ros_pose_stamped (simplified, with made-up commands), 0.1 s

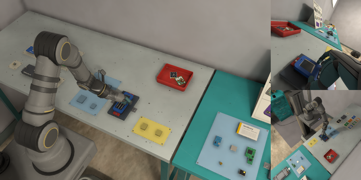R 443 -50 27, 35 -4 -93, -1 -100 4, 27, tips 13 12 91, 13 66 91, 5 38 53. Base. Camera -122 -498 962, 53 36 -77, 49 -87 -7
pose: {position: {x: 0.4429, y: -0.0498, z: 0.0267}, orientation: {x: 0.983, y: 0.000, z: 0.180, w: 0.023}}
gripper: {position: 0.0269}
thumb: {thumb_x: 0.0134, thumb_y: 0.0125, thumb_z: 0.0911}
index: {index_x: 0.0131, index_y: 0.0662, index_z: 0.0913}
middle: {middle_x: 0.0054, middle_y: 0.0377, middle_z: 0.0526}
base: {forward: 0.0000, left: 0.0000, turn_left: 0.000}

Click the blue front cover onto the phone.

pose: {position: {x: 0.4431, y: -0.0503, z: 0.0266}, orientation: {x: 0.983, y: 0.000, z: 0.180, w: 0.023}}
gripper: {position: 0.0287}
thumb: {thumb_x: 0.0127, thumb_y: 0.0109, thumb_z: 0.0911}
index: {index_x: 0.0131, index_y: 0.0671, index_z: 0.0913}
middle: {middle_x: 0.0054, middle_y: 0.0377, middle_z: 0.0525}
base: {forward: 0.0001, left: 0.0001, turn_left: 0.000}
